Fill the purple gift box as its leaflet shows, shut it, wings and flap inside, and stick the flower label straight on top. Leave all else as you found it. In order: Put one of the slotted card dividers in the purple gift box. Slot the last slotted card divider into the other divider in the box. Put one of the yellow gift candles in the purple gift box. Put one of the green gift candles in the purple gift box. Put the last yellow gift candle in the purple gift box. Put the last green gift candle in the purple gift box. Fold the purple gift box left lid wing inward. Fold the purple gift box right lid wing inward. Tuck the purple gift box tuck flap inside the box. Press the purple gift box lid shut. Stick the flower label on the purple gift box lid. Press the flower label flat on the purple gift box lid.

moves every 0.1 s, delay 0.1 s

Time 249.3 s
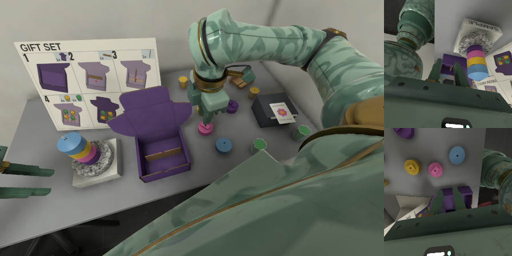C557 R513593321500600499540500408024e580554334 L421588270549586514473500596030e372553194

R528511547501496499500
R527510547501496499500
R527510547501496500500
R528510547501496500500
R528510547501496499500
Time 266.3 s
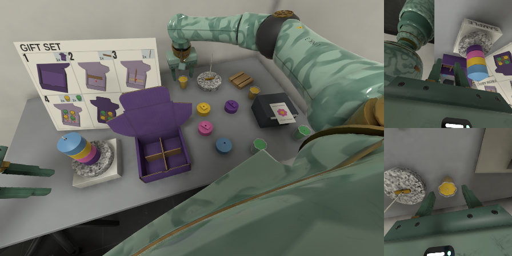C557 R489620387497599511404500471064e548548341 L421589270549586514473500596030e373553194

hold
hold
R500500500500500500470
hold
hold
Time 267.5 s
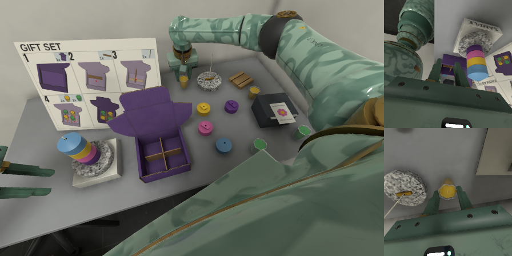C557 R492613382496599512404500471041e556543342 L421588270549586514473500596030e373553194

R526482457
R527485455498500499500
R527486455497500499500
R527485455
R527485455498501499500
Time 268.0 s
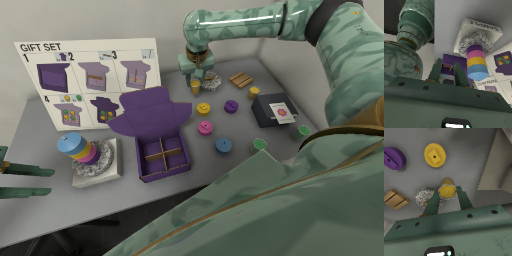C557 R505605361497599511404500470041e578537338 L421589270549586514473500596030e373553194

R527485453497501499500
R524486451495500498500
R520488448493500495500
R515489446489500492500
R511490444486500491500
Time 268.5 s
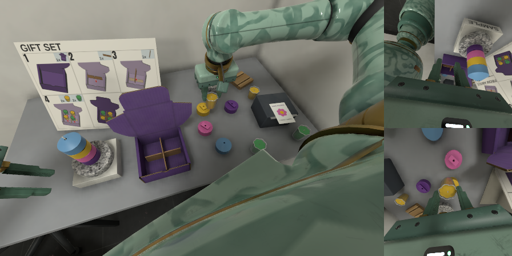C557 R519597331503600501404504471041e588533333 L421589270549586514473500596030e372553194

R506491443486500490500
R497493444488500491500
R484495453494500494500
R465499469503500499500
R450503484510499505500
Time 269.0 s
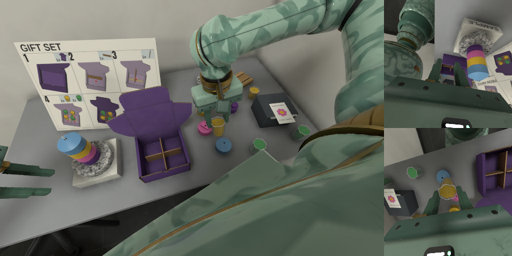C557 R513594306516598489405512470041e570527340 L421589270549586514473500596030e372553195

R443506494513499509500
R443508499513500511500
R443509502511500512500
R452507503509500511500
R473503502505500507500
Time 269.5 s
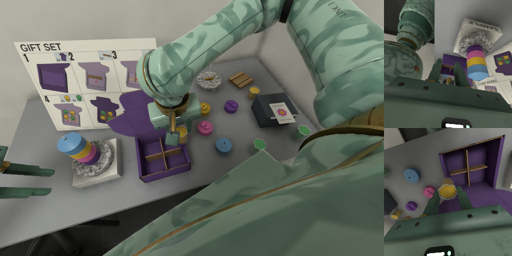C557 R485598306499599510404503471041e542528342 L421589270549586514473500596030e373553194

hold
hold
hold
hold
R500517503
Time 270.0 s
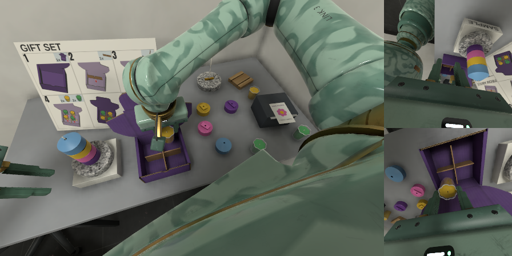C557 R482599306497599512404500471041e541528342 L421589270549586514473500596030e373553194

R500533506
R500538506
R500534502
R501526500
R501518499
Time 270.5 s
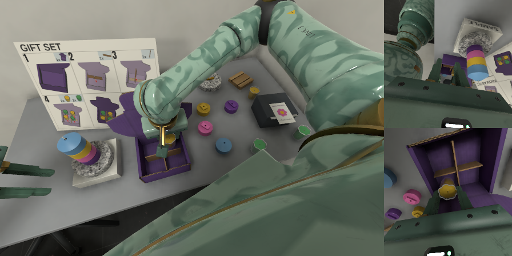C557 R482616308497599511404500471041e541541342 L421589270549586514473500596030e373553194

R501509500
R500503500
hold
hold
R501499500500500500510
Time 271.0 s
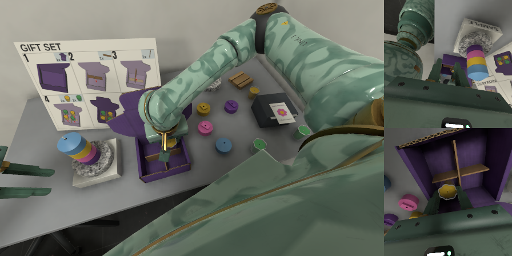C557 R482619308497599511404500471041e541543341 L421589270549586514473500596030e373553194

R501499500500500500505
hold
hold
hold
R500498499
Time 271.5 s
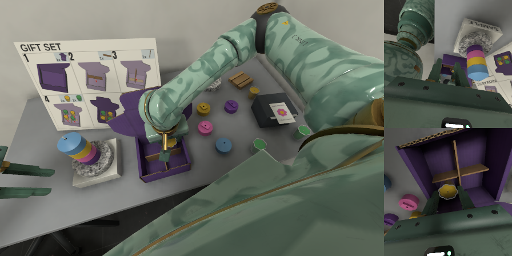C557 R482618308497599511404500471046e541543341 L421589270549586514473500596030e373553194

R500495499
R500488499
R501480500
R507468499499499499500
R517460498498499498500
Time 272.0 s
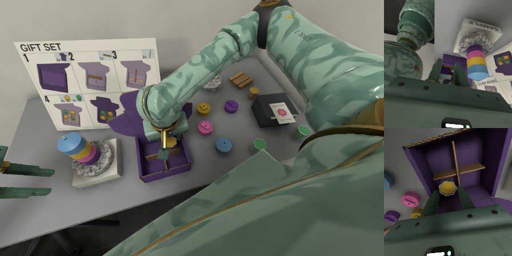C557 R483612308497599511404500471046e543536342 L421589270549586514473500596030e373553194

R534470497496498495500e531480502
R550486498493496492500
R555493505490495492500
R553494515490494493500
R543496529495494497500
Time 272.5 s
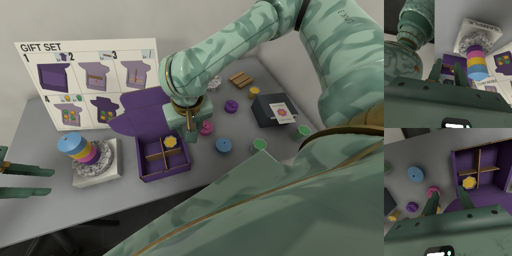C557 R507600310506600498407505463046e568531340 L421589270549586514473500596030e372553194

R534501542501495502500
R527505550506496505500
R524507553509496507500
R523509553509496506500
R523510553507496503500
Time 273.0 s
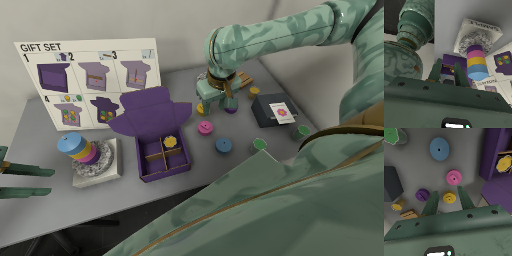C557 R520602333497600506410500456046e594536329 L421589270549586514473500596030e372553194

R522510552504496501500
R521511548501496500500
R514507530
R506502511
hold
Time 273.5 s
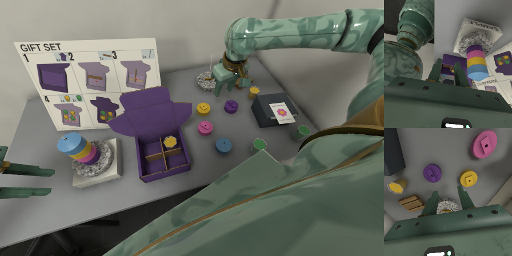C557 R529606355494599509413500451046e599537326 L421589270549586514473500596030e372553194

R501500500501500500500
hold
B499500499
B494503495
B484509487
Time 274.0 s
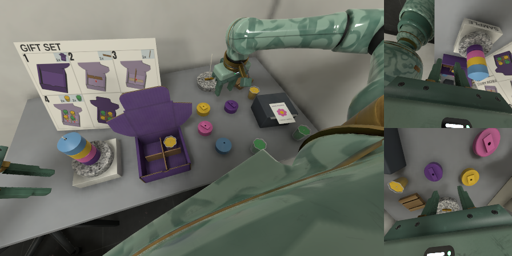C558 R529607355494599510413500451046e599537325 L421589270549586514473500596030e373553194

R500498497 B473514477
B464519469
B458523465
B455524462
B455524462
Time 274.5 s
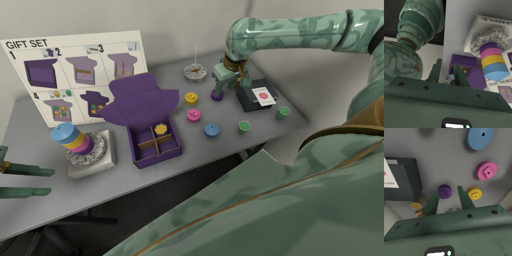C557 R529607355494599510413500451046e601537322 L421589270549586514473500596030e372553194

B459522465
B467518472
B476513480
B487506489
hold
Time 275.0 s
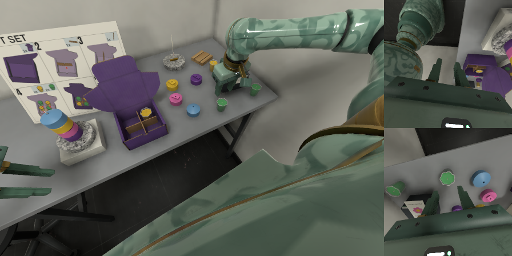C557 R529606355494599511413500451046e599538326 L421589270549586514473500596030e373553195

hold
hold
hold
hold
hold
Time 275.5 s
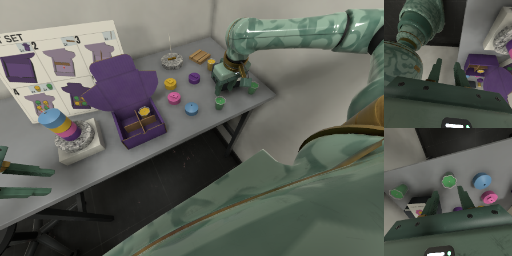C557 R529606355494599510413500451046e599538326 L421589270549586514473500596030e373553195

hold
hold
hold
R498516500500500500518
R495532501
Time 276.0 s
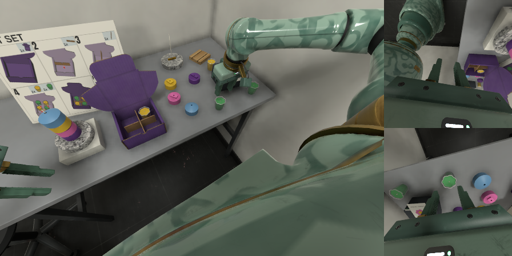C557 R528611355494599510413500451064e598538327 L421589270549586514473500596030e372553195

R496531501
R498522500
R500512499
hold
hold
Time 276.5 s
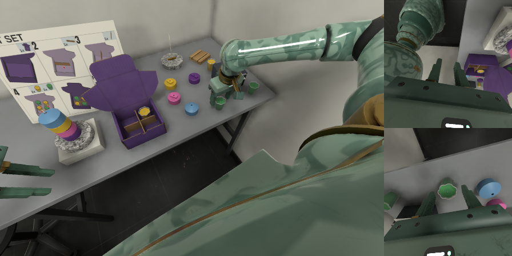C557 R527620355494599510413500451064e596542328 L421589270549586514473500596030e373553194

hold
R500500499501500500471
hold
R500500500500500500500
R500499500
hold
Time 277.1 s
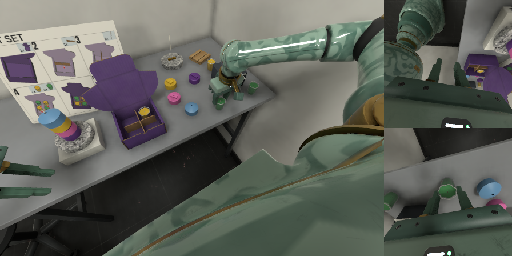C557 R527620355494599511413500451040e596542328 L421589270549586514473500596030e373553194

hold
R496489499
R490470497
R480459493
R471459491
R465462490
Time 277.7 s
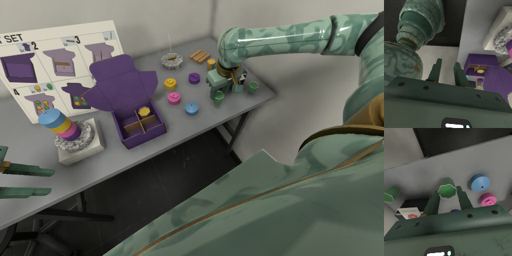C557 R521607353494599511413500451040e592538331 L421589270549586514473500596030e372553194

R462465489
R459472488500500501500e466482516
R455482487e458486516
R452492486
R450500486
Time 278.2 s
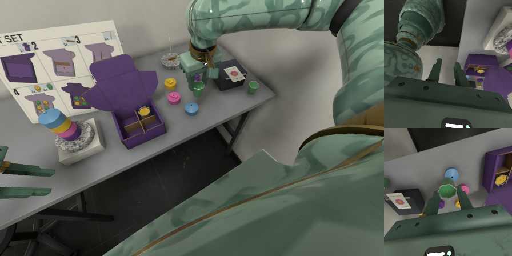C557 R499593347494599511413500451040e571531340 L421589270549586514473500596030e372553195

R450503486
R451505486
R450505485
R451505486
R451505486
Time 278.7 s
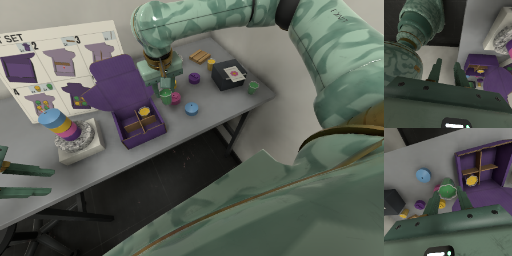C557 R472595339495599510413501451040e543531342 L421589270549586514473500596030e373553194

R451506486
R450506486
R450505486
R463503489
R482502494
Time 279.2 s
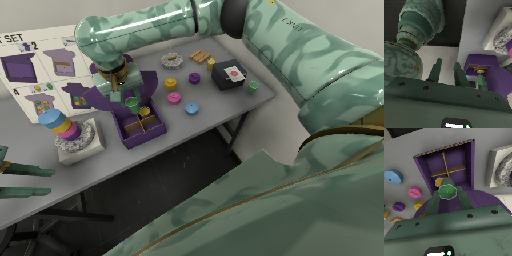C557 R445599332495599510413501451040e518533335 L421589270549586514473500596030e373553194

hold
hold
hold
hold
R496512503
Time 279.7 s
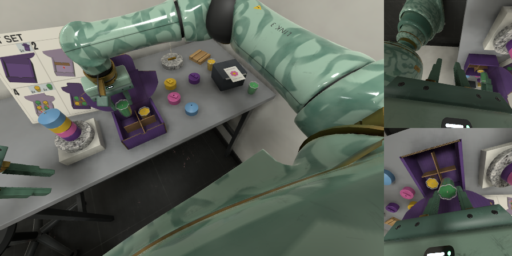C557 R443599331494599510413500451040e517533335 L421589270549586514473500596030e373553194

R493525507
R494530505
R498528502
R500527500
R501524500
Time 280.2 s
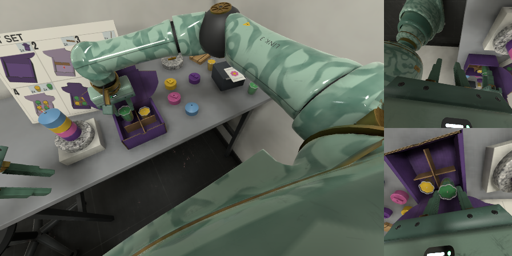C557 R441612333494599510413500451040e514543333 L421589270549586514473500596030e373553194

R500519499
R500512500
R500505500
R501501500
hold
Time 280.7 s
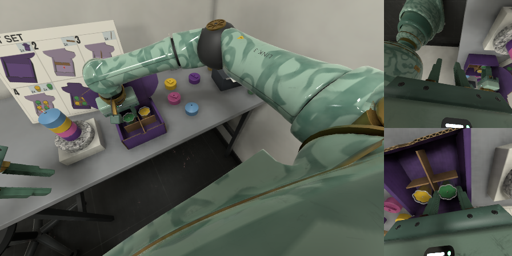C557 R440620333494599510413500451040e514547332 L421589270549586514473500596030e373553194

hold
R501501499500500500510
R501501499500500500505
hold
hold
